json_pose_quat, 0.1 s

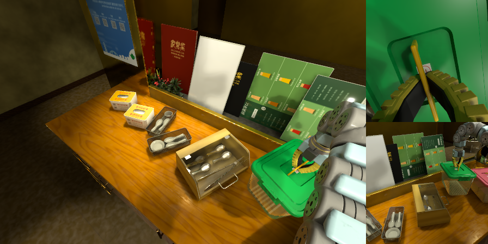R 791 -125 256, -3 1 -100, -43 -90 0, 0. Head 36 45. Camera 286 48 806, 57 42 -71, 59 -81 0
{"arm": {"position": [0.791, -0.125, 0.256], "rotation": [0.001, -0.976, 0.219, 0.013], "gripper": 0.000}, "head": [0.629, 0.784]}

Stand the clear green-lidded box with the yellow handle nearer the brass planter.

{"arm": {"position": [0.811, -0.129, 0.253], "rotation": [0.013, -0.976, 0.219, 0.008]}}
